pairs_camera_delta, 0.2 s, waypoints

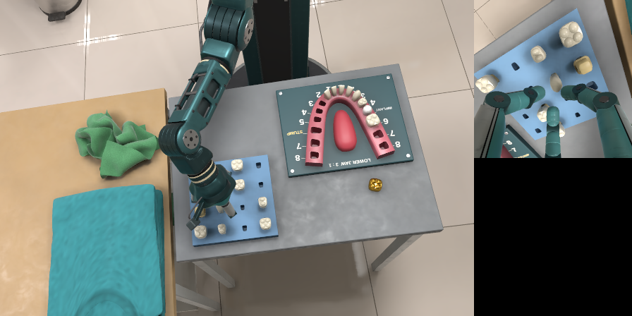R -38 98 1077, 13 36 92, -59 -72 36, 26, tips 0 -21 152, 18 11 152, -18 11 152. Base. Camera 1110, -12 -36 -92

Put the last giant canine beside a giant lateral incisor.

position x=-5 y=+9 z=+3 rotation rx=+0.1 ry=-0.3 rz=+0.6 grip=+1 thumb thumb_x=+0 thumb_y=+0 thumb_z=+0 index index_x=+0 index_y=+0 index_z=+0 middle middle_x=+0 middle_y=+0 middle_z=+0 | base forward=+0 left=+0 turn_left=+0.0
